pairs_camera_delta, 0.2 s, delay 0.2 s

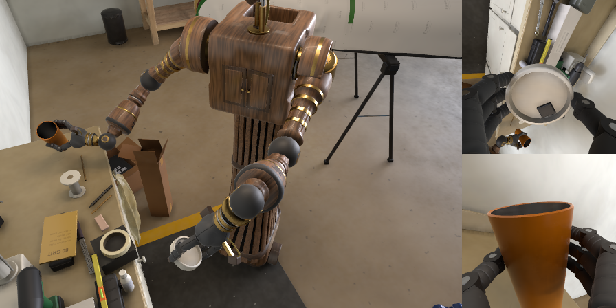R -773 -84 1495, -99 -13 -5, 10 -93 35, 71, tips 0 -49 145, 23 42 147, 0 40 146, -23 39 146. L -107 248 869, -61 62 50, -62 2 -78, 78, tips 0 49 145, 23 -40 146, 0 -47 146, -23 -42 147. Camera 1165, 1 -71 -70

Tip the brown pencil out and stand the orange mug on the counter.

R: position x=-5 y=+27 z=-4 rotation rx=-21.3 ry=+4.0 rz=-2.6 grip=-15 thumb thumb_x=+0 thumb_y=+15 thumb_z=+0 index index_x=+0 index_y=-8 index_z=-1 middle middle_x=+0 middle_y=-8 middle_z=-1 ring ring_x=+0 ring_y=-7 ring_z=-1 | L: position x=+0 y=-1 z=-1 rotation rx=-0.1 ry=-0.1 rz=+0.0 grip=-15 thumb thumb_x=+0 thumb_y=-52 thumb_z=-16 index index_x=+0 index_y=+29 index_z=-6 middle middle_x=+0 middle_y=+30 middle_z=-4 ring ring_x=+0 ring_y=+30 ring_z=-6
